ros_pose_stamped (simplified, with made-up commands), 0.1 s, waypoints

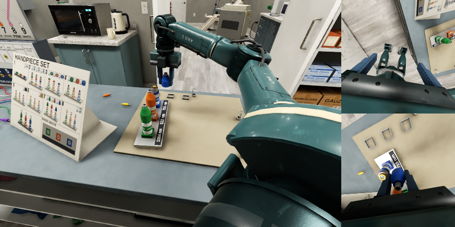R 511 -488 155, 1 0 -100, -91 -41 -1, 35. L 352 7 401, 0 0 -100, 0 -100 0, 110. Base. Head -47 38. Camera 88 -63 456, 54 -58 -62, -73 -68 0
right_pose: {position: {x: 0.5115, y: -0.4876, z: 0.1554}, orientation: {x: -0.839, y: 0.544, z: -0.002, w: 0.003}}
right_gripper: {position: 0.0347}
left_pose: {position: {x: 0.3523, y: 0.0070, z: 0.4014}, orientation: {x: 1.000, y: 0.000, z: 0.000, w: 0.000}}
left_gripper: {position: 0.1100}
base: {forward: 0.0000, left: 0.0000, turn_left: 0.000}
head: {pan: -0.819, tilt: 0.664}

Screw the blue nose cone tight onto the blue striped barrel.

right_pose: {position: {x: 0.5427, y: -0.4653, z: 0.1732}, orientation: {x: -0.954, y: 0.300, z: 0.000, w: 0.004}}
right_gripper: {position: 0.0245}
left_pose: {position: {x: 0.3525, y: 0.0071, z: 0.4012}, orientation: {x: 1.000, y: 0.000, z: 0.000, w: 0.000}}
base: {forward: 0.0001, left: 0.0000, turn_left: 0.000}
head: {pan: -0.814, tilt: 0.662}
